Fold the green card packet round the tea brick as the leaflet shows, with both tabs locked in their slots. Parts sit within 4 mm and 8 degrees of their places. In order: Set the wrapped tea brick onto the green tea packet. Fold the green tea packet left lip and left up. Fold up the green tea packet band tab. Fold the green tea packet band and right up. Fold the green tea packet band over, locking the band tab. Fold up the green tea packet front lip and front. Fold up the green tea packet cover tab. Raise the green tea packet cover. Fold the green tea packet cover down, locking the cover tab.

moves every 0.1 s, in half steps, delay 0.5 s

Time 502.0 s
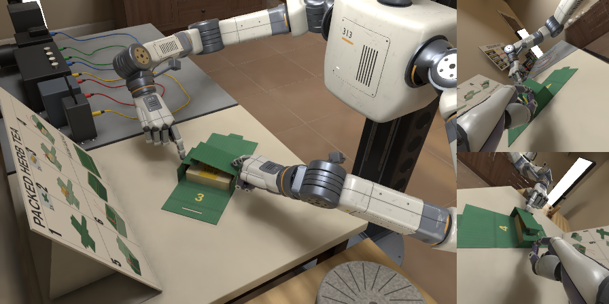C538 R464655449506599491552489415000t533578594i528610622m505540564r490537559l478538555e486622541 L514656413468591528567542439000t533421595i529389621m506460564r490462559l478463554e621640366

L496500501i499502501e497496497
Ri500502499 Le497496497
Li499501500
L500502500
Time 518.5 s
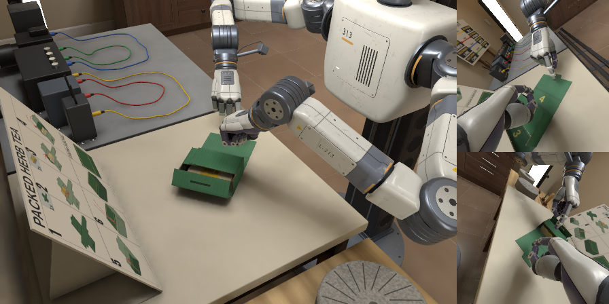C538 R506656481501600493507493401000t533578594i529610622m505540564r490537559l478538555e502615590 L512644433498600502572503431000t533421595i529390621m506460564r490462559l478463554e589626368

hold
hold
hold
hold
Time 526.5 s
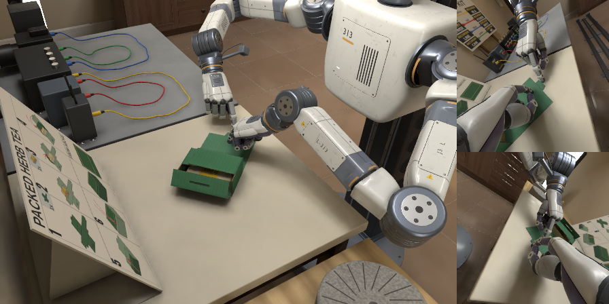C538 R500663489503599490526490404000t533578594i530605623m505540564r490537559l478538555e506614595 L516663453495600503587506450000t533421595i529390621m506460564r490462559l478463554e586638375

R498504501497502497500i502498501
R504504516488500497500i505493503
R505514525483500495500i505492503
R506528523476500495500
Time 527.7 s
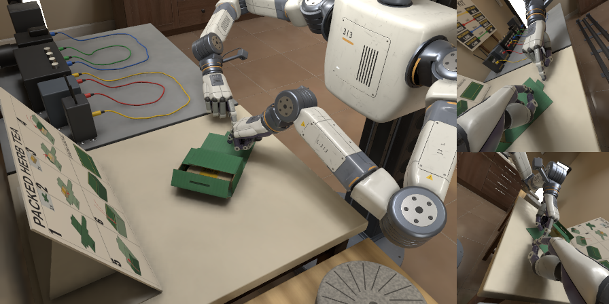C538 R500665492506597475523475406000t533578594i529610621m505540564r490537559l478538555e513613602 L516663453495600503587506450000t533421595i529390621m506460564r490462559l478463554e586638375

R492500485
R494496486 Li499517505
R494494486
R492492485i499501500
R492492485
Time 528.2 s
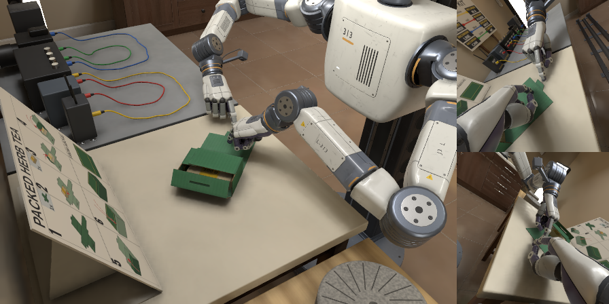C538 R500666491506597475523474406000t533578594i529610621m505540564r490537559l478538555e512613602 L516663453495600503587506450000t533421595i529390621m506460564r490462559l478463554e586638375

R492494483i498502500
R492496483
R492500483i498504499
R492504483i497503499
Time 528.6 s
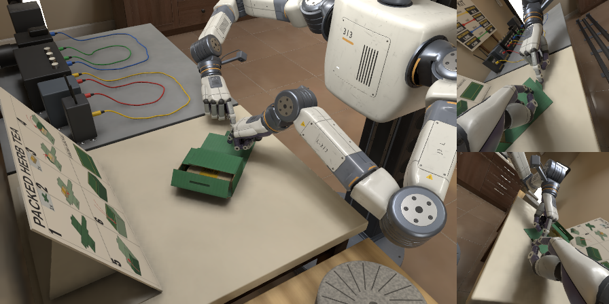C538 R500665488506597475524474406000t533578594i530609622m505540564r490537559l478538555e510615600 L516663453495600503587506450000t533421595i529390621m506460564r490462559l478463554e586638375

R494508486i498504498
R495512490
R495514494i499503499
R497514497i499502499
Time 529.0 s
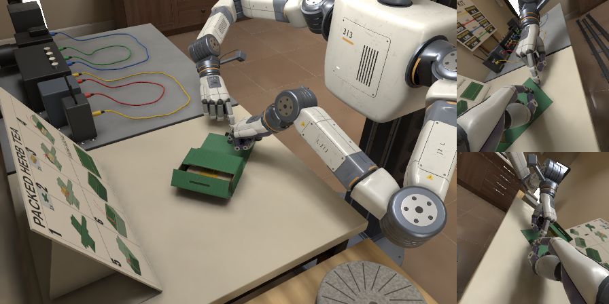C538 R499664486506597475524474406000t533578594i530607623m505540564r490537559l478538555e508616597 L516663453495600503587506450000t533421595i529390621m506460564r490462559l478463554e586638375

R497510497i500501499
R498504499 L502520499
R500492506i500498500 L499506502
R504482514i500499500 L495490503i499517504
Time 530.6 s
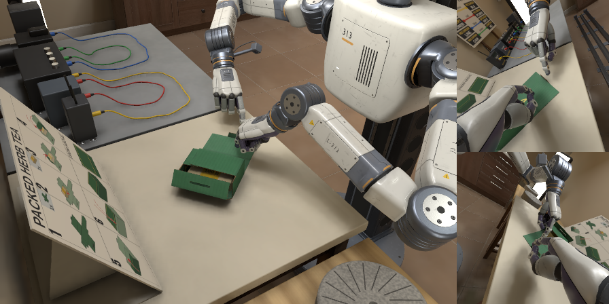C538 R508658487503599483516483403000t533578594i529610621m505540564r490537559l478538555e509613599 L521657442499600500586500450000t533421595i529393622m506460564r490462559l478463554e592632369

hold
hold
hold
R502500501
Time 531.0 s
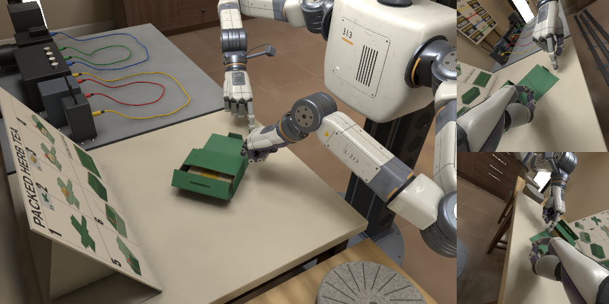C538 R514660486501599489511489401000t533578594i529610622m505540564r490537559l478538555e507613597 L524657435499600500586500450000t533421595i529390621m506460564r490462559l478463554e601631365

hold
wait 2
R510512495500502500500 L504510493500502500500
R518522489500506500500 L506520487500504500500
R516524488 L506528487
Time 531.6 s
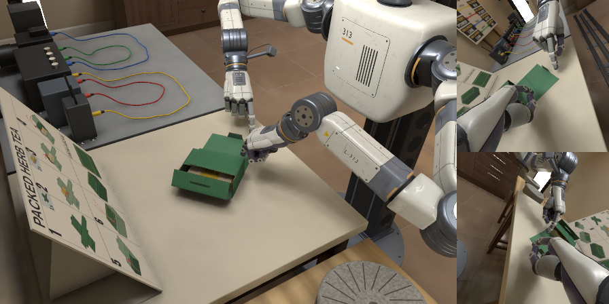C538 R514660486501599489510489401000t533578594i529610622m505540564r490537559l478538555e507613597 L524657435500600500586500450000t533421595i529390621m506460564r490462559l478463554e600631365

R507516492 L502528492500502500500
R500508494 L501528498
R497504491 L500528500
R493504488 L500526500
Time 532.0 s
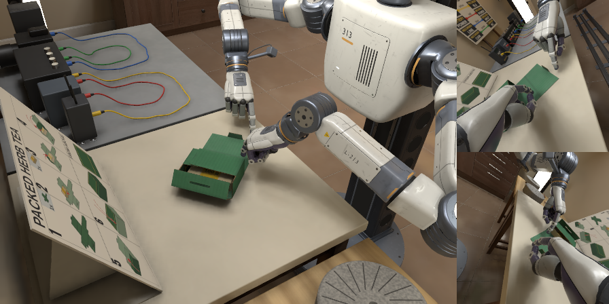C538 R515662485501599489510489401000t533578594i529610622m505540564r490537559l478538555e507613596 L524658434500600500586500449000t533421595i529390621m506460564r490462559l478463554e601631365

R492504485 Li500501501
R491504487 L498522501
R493502489
Ri499502499 Li500503502
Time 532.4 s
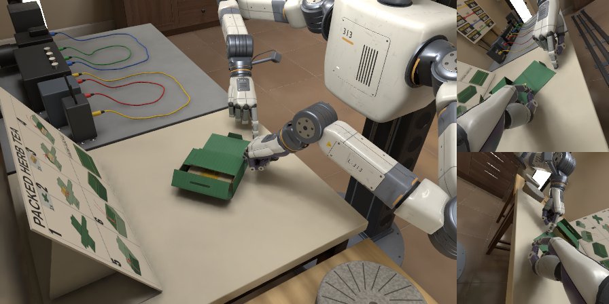C538 R517664484500599489508489401000t533578594i529610622m505540564r490537559l478538555e506616595 L525662433498600500585502448000t533421595i529390621m506460564r490462559l478463554e604633365

Ri499504498
Li501503501
Ri498505498 Li501504501
Ri498506498
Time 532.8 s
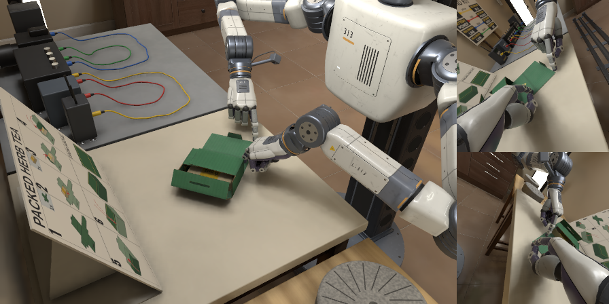C538 R516664481501599489508489401000t533578594i530607622m505540564r490537559l478538555e504617593 L525663433496600502585505448000t533421595i528388621m506460564r490462559l478463554e606634365

Ri498507498
R493500496 Li501504502
R493494496i498507498 Li501505502
R493486496i497507497
R493478494i497509497
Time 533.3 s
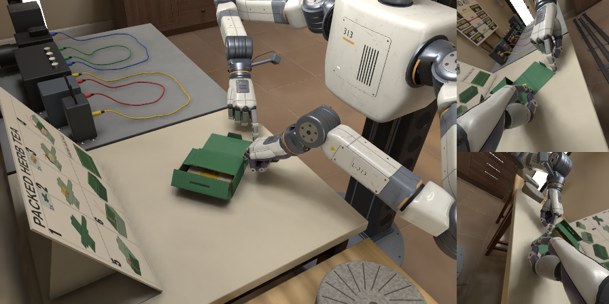C538 R516664481501599489508489401000t533578594i530606622m505540564r490537559l478538555e504617592 L525663433496600502585505448000t533421595i529389621m506460564r490462559l478463554e606634365

R492470491
R491466489i497509497 Li500506502
R490462485i497510496 L500520500495502490500
R489462482
R486464477i497511495
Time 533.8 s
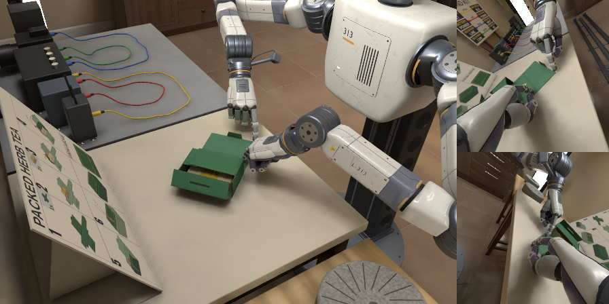C538 R516663481501599489509489401000t533578594i530606622m505540564r490537559l478538555e503617592 L525663433496600503585505448000t533421595i529389621m506460564r490462559l478463554e606634365

R491482489498502499500i497511495 L498512501i501507503
R499508512492502498500i497510496 L495498503
R507534533488502499500 L493482504
R509550540486502498500i499506497 L494468505
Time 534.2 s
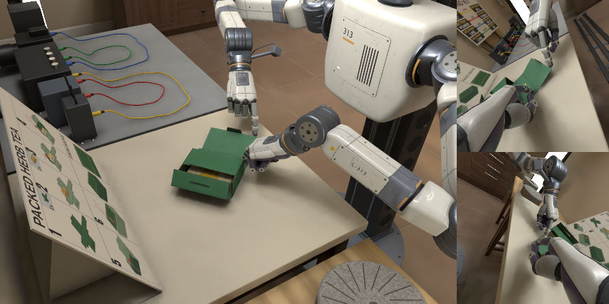C538 R516657480501599490509490401000t533578594i529607623m505540564r490537559l478538555e502616590 L525663433496600503585505448000t533421595i528389621m506460564r490462559l478463554e606634365

R511554533484502499500i501496502 L495454496495508496500i500504501
R508554521484502499500i502492503 L491442483498520499500i500497499
R505542510488500499500i502492503 L483440466498532499500i500495498
R501524502494500498500 L477444451501538498500i500495498
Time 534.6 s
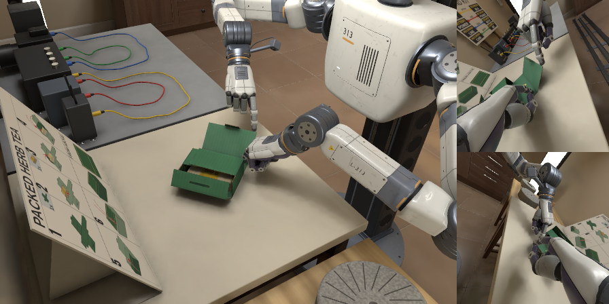C538 R515653478501599487509487401000t533578594i527613620m505540564r490537559l478538555e502615590 L524662433497600502585504448000t533421595i529390622m506460564r490462559l478463554e605633365

R498508499 L474460440501540498500
L471474429500540500500
L470488426500538500500
L471496429500536500500
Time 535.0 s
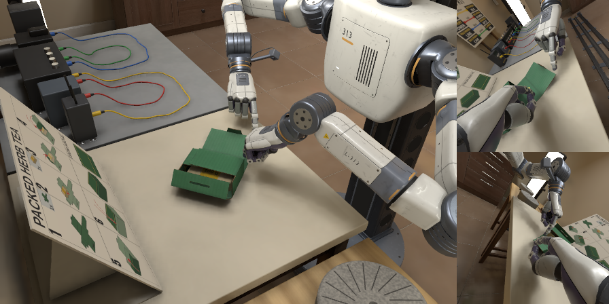C538 R517662484502597477508477403000t533578594i527614620m505540564r490537559l478538555e511614600 L523655432499600500582501443000t533421595i529396623m506460564r490462559l478463554e601629364

L478500448500528500500
L488500471
hold
hold
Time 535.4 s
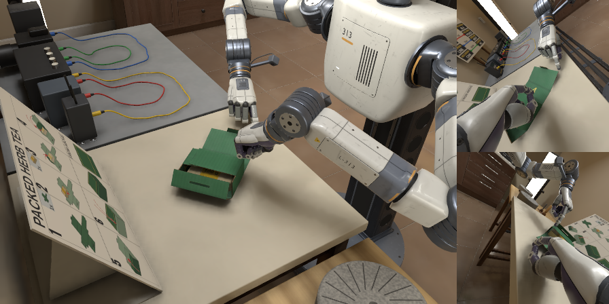C538 R517665484502597474507474404000t533578594i528610621m505540564r490537559l478538555e512614601 L519646422500600500566500425000t533421595i529391622m506460564r490462559l478463554e599625363

hold
R497500495 L500512500
R496500493 L498520499
R496500493 L498526499
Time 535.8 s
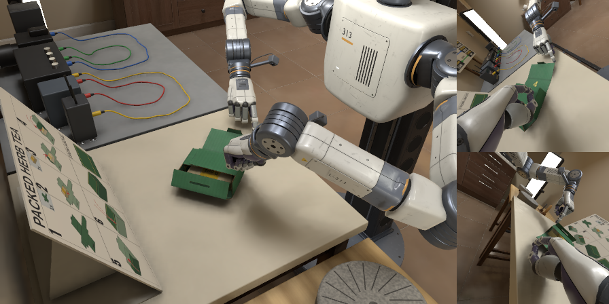C538 R517665484502597475507474404000t533578594i528610621m505540564r490537559l478538555e512614601 L514646412500600501551501414000t533421595i529391622m506460564r490462559l478463554e597624364

R497500495 L498520499
R495500490 L499518502e505498497
R493496481 L499514502e505498497
R492486479 L500512500i500499500e502500499
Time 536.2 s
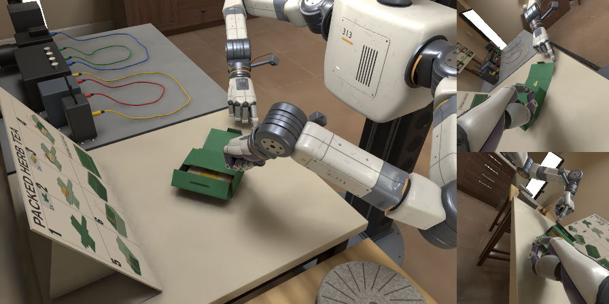C538 R517665484502597475507474404000t533578594i528610621m505540564r490537559l478538555e512614601 L514646412500600500551500414000t533421595i529391622m506460564r490462559l478463554e596624364

R493474481 Li500499500
R492462483i500499501
R492454479i500500501 Li499500500
R490448472e474492474
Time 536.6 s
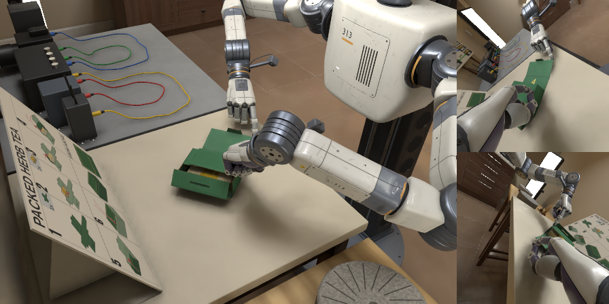C538 R516665483502597475507475404000t533578594i528610621m505540564r490537559l478538555e510615600 L514650412500600500551500414000t533421595i529391621m506460564r490462559l478463554e597625364

R486450464i500502500
R483464458500500500500i500502499
R481480453
R481492451i500502499
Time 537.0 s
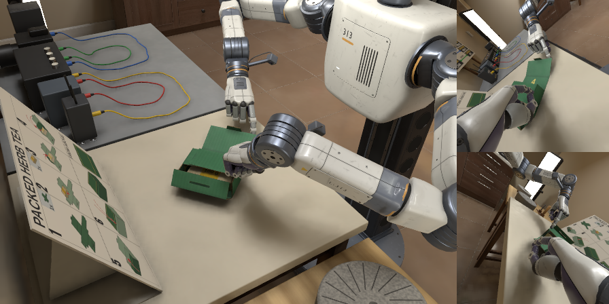C538 R515661479502597475507474404000t533578594i529609621m505540564r490537559l478538555e508616597 L514650412499600501551502414000t533421595i529390621m506460564r490462559l478463554e598625364

R479498450
R481500451
R481500453i499502499
R484498456
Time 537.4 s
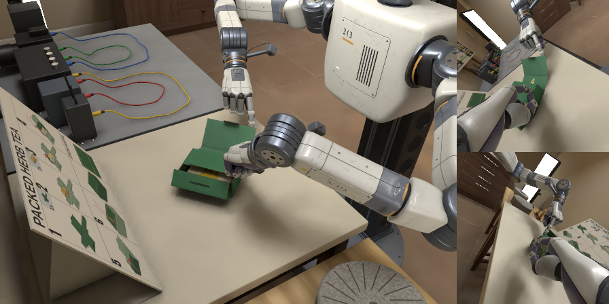C538 R513652473502597475508474404000t533578594i529609622m505540564r490537559l478538555e502616591 L514650412499600502551502414000t533421595i529390621m506460564r490462559l478463554e598625364

R484498464 Li500501500
R483502487
R480506513500500500500 L500506500
R472510540500494500500 L499498502
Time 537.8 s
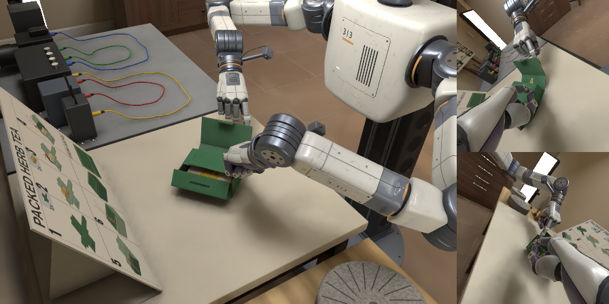C538 R509651464502597474508474404000t533578594i529609622m505540564r490537559l478538555e497619581 L514650412499600502551502414000t533421595i529390621m506460564r490462559l478463554e598625364

R468512553500486500500 L499488502
R469514555500480500500 L499474502
R475514551500480500500 L497462495
R486510533500486500500i500499500 L482462478500502500500
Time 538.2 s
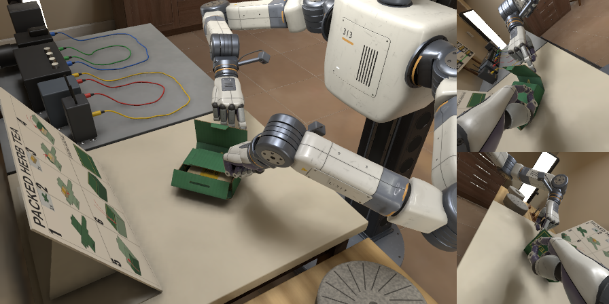C538 R507650458502597474508474404000t533578594i529610621m505540564r490537559l478538555e494620574 L514650412499600502551502414000t533421595i529390621m506460564r490462559l478463554e598625364

L461470455504504501500
L439484432506506502500i500499500
L427496416505506504500
L422510412505506504500
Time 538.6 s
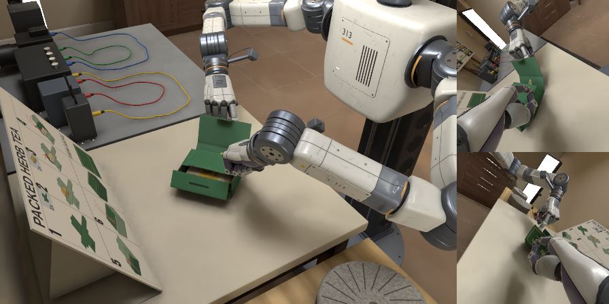C538 R501652466504597475515474404000t533578594i528611621m505540564r490537559l478538555e498619583 L514649412500600501551501414000t533421595i529391621m506460564r490462559l478463554e597624364

L424520413507506504500
L437546431507506504500
L454568451505506504500
L473578471503504503500
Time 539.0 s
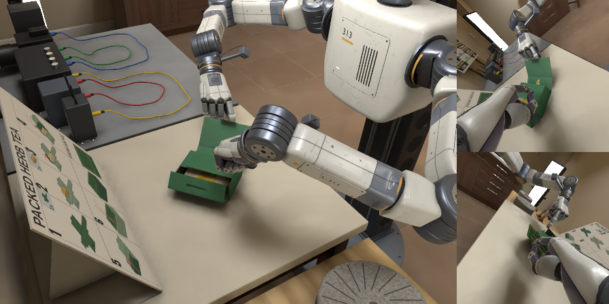C538 R500654470505597475521474406000t533578594i528610621m505540564r490537559l478538555e499618586 L508643405499600502549502413000t533421595i529390621m506460564r490462559l478463554e592622365

L485566481501504502500
L493542489
L497518497499500502500
hold
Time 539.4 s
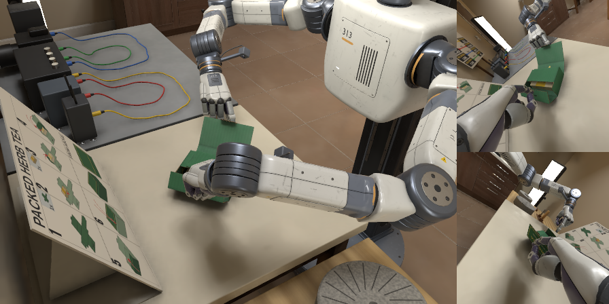C538 R500654470505597475521474406000t533578594i528610621m505540564r490537559l478538555e499618586 L494646389497600508545508411000t533421595i529390621m506460564r490462559l478463554e581620371

L500500500
hold
hold
R493496481 L500498515500502500500e503496497
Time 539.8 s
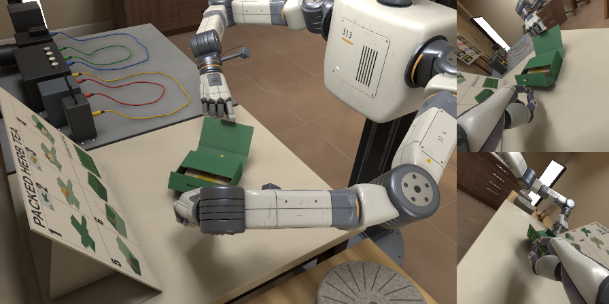C538 R500654470505597475521474406000t533578594i528610621m505540564r490537559l478538555e499618586 L490658385496599510543510410000t533421595i529390621m506460564r490462559l478463554e577624375

R487492465500502500500 L502494528500504500500
R485490458e476498462 L506488535
R488490463e479496465 L507482531
R489488467 L509482526
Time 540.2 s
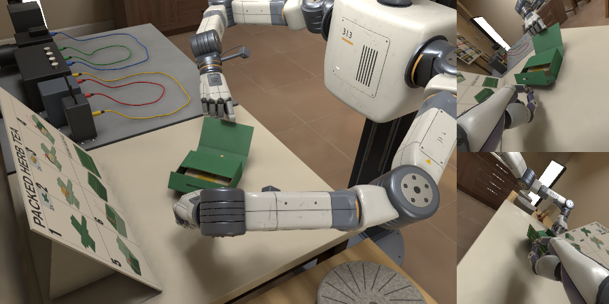C538 R500654470506597475521474406000t533578594i528610621m505540564r490537559l478538555e499618586 L490659385496599509543510410000t533421595i529390621m506460564r490462559l478463554e577624374

R488488469 L508484521
R488490469 L508490517
R490492470 L506492516
R490494472 L504496514i501499500
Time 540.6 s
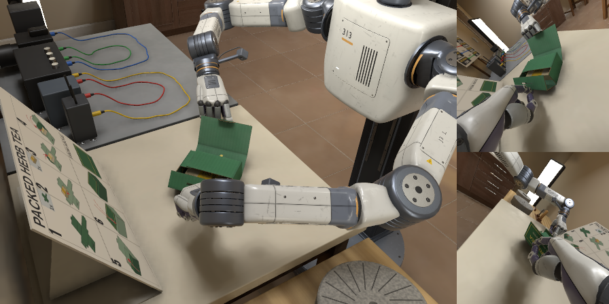C538 R497652465505597475520474405000t533578594i529610621m505540564r490537559l478538555e497619581 L490658390496599509542510410000t533421595i528390621m506460564r490462559l478463554e578624374

R491494474i500500501 L504496514
R490496478 L503498509
R491498481i500501500 L504498507i501498499
R492498479502502501500 Li502498499
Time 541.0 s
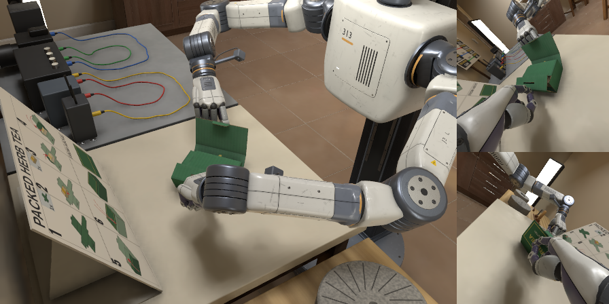C538 R495650459505597475520474405000t533578594i529609621m505540564r490537559l478538555e493619575 L492655394496599509542510410000t533421595i528391622m506460564r490462559l478463554e580624373

R492496477504502501500i499502499 L501500502i502498498
R492494479506500502500
R492492483506500502500
R493494481506500502500 Li501499499
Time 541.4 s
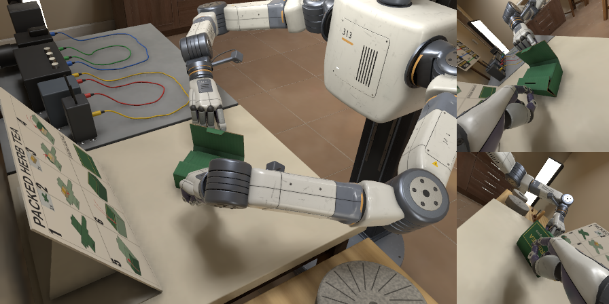C538 R494649454506597475520474405000t533578594i529609622m505540564r490537559l478538555e491619570 L493654396496599509542510410000t533421595i528391622m506460564r490462559l478463554e580625372

R494498477 Li500499500
R491504474 Li500499500
R490508476502500501500 Li500499500
R490510478i499502499 Li501498500
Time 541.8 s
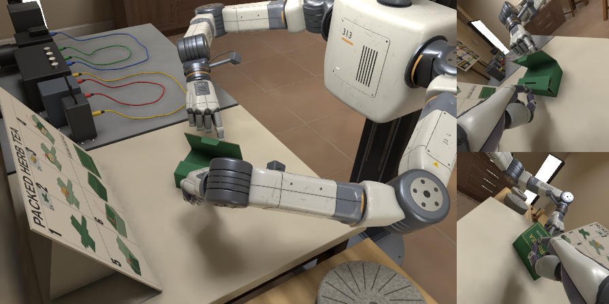C538 R492648450505597477520477405000t533578594i529610622m505540564r490537559l478538555e490619565 L493654396496599509542510410000t533421595i529391621m506460564r490462559l478463554e581625372

R492512483
R495510488i498502499 Li501497499
Li502496499
Li502496498
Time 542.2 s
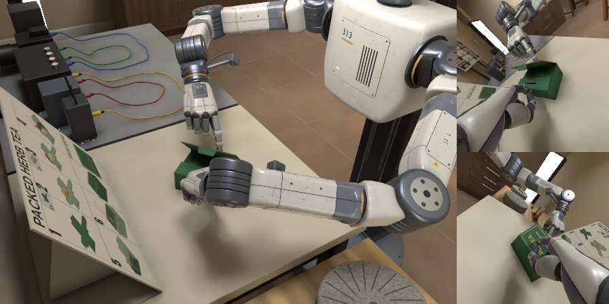C538 R491648447504598479520479404000t533578594i529609622m505540564r490537559l478538555e488619560 L493654396496599510542510410000t533421595i528392621m506460564r490462559l478463554e581625372

hold
Li502495498
R501502498500502500500 L499500498
R503506497500504500500i499500500 L495500488500504500500
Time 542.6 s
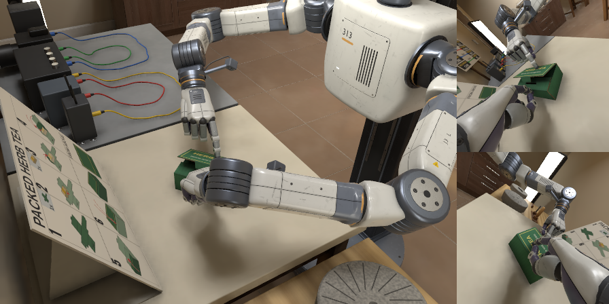C538 R490650444504598479520479404000t533578594i529611621m505540564r490537559l478538555e488620557 L493654396496599510542511410000t533421595i528392622m506460564r490462559l478463554e581625372

R504508495 L494500486
R502510494i499499501 L495500488i501497498
R500510494 L499500496
R499508496 Li501498499
Ri500499500 L501500502i501499500
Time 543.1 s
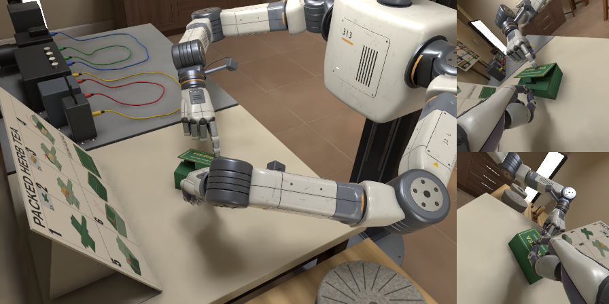C538 R490650444504598479520479404000t533578594i529611621m505540564r490537559l478538555e488620557 L493654396496599510542510410000t533421595i529390621m506460564r490462559l478463554e581625372

R499506498 L501500504
L502500507i500501500
hold
R501504498i501500500 L503502505i500501500
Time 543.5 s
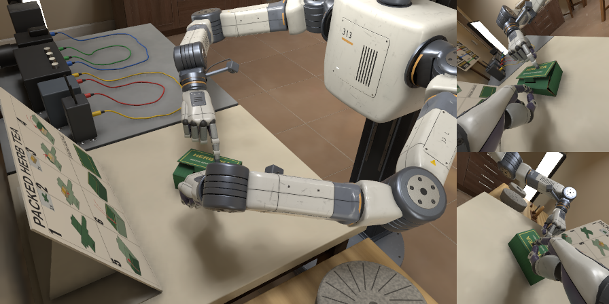C538 R490651443504598479519478404000t533578594i528610621m505540564r490537559l478538555e488620556 L492654394496599510540511409000t533421595i529388620m506460564r490462559l478463554e579624373

hold
R499504498 L501502502
L499500502i501500500
hold
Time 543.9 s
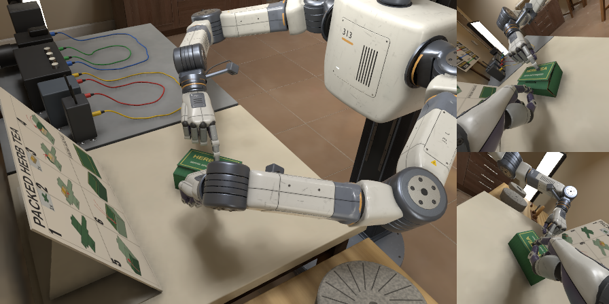C538 R490652443504598479519478404000t533578594i528610621m505540564r490537559l478538555e488621556 L492654395496599510540511409000t533421595i529388621m506460564r490462559l478463554e580624373

Li501500501
hold
Ri499501500
R501504498502502501500 Li501500500
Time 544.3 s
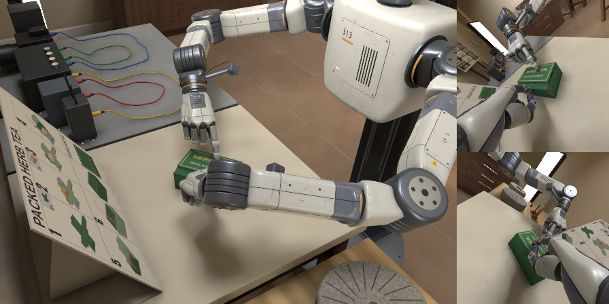C538 R490652442504598479519478404000t533578594i529610621m505540564r490537559l478538555e488621556 L493654395496599510540511409000t533421595i529390621m506460564r490462559l478463554e580625373

R501506498 Li501501500
R501506498
R500508500
R500508500 Li500498499
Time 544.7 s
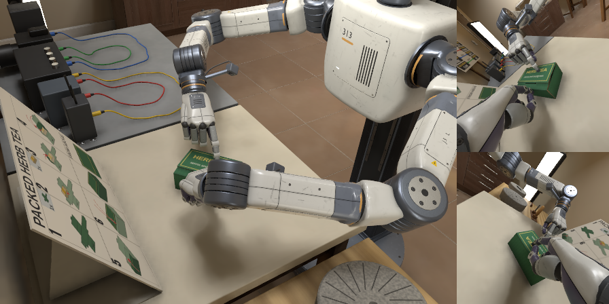C538 R490652442504598479519478404000t533578594i529610621m505540564r490537559l478538555e488621556 L493654395496599510540511409000t533421595i529391622m506460564r490462559l478463554e580625373

R500510500i500499501
hold
Li500497498
Ri499497501
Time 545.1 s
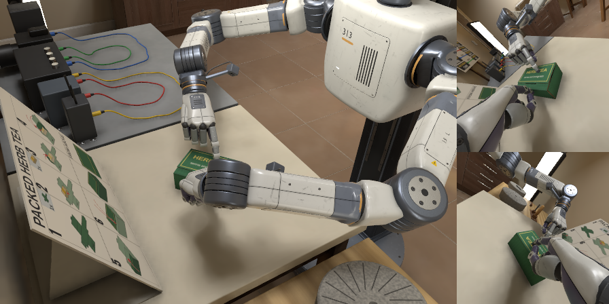C538 R490652442504598479518478404000t533578594i529611621m505540564r490537559l478538555e488621556 L493654396496599510540511409000t533421595i529392622m506460564r490462559l478463554e580625373

hold
hold
R501500498i500498500 L494494486i501498499
R501492496 L490486470
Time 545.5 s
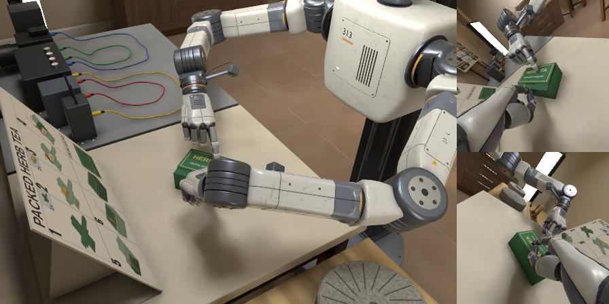C538 R490652442504597478518477404000t533578594i529612621m505540564r490537559l478538555e488621556 L493654396496599510540510409000t533421595i529392622m506460564r490462559l478463554e580625373

R499478496i500497501 L491472453498496499500i500499500
R500464500 L501460448496490499500i500501501
R498452522506500502500i500499500 L517444451495480496500
R498446549512500503500i500501500e498458527 L531436457493472496500
R495442574516502503500e503450547 L539432466491468495500
